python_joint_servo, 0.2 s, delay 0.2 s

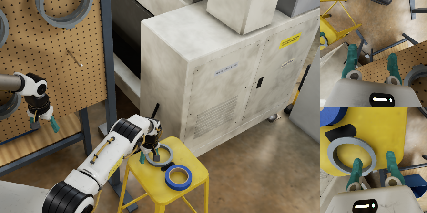R joints 19 83 11 55 -15 44 -52, 558 -299 689, 0 0 -100, -71 71 0, 56. L joints -21 15 0 116 0 49 21, 399 49 969, 0 0 -100, 0 100 0, 72. Torso joints 638. Camera -383 -458 1945, 70 9 -71, 18 -98 5
right.servo_j([0.336, 1.449, 0.186, 0.952, -0.263, 0.760, -0.905])
right.gripper.move(0.056)
left.servo_j([-0.360, 0.254, 0.006, 2.028, -0.003, 0.860, 0.367])
left.gripper.move(0.072)
torso.move(0.638)

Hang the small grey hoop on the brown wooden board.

right.servo_j([0.329, 1.525, 0.184, 0.876, -0.264, 0.756, -0.913])
left.servo_j([-0.360, 0.254, 0.006, 2.028, -0.003, 0.859, 0.367])
